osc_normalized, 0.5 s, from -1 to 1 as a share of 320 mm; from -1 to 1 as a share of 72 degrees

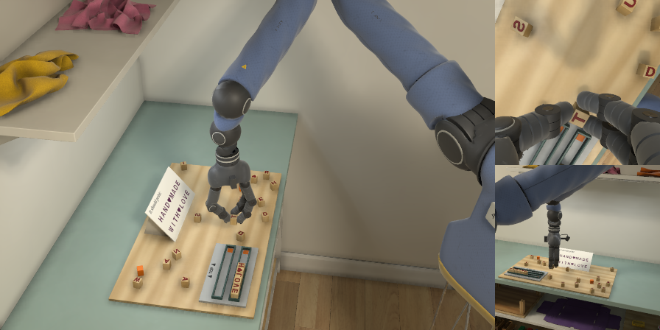R 505 -582 888, -6 2 -100, -99 15 6, 6, tips 0 -16 176, 15 8 176, -15 16 178. Base. Camera 1017 576 1920, -36 -74 -57, -90 43 1

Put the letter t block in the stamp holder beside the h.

[0.060, 0.297, -0.048, 0.005, 0.005, -0.011, 1.00, 0.000, 0.000, 0.000, 0.000, 0.000, 0.000, 0.000, 0.000, 0.000, 0.000, 0.000, 0.000]
